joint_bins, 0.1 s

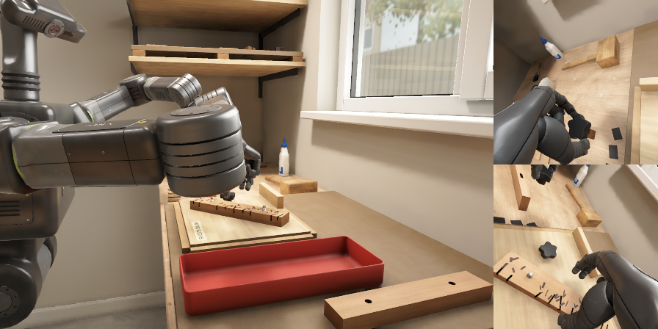R joints 99 41 -83 116 -105 68 -141, 457 -59 126, 0 0 -100, 77 64 0, 66, tips 15 6 124, 24 88 126, 6 87 125, -10 40 66, -21 39 60. L joints 123 41 -103 115 76 -97 105, 472 190 172, 0 0 -100, -82 -57 0, 22, tips 15 -21 124, 15 -71 125, 7 -45 63, -10 -43 56, -22 -41 51. Torso joints 258. Base. Camera 203 -804 332, 35 92 -18, 94 -35 0

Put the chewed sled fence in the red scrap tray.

124 128 126 129 123 125 129 177 128 128 128 128 128 128 128 128 128 128 128 128 128 128 128 128 128 128 128 128 128 128 19 128 128 128 128 128 128 128 128 128 128 128 128 128 128 128 128 128 128 128
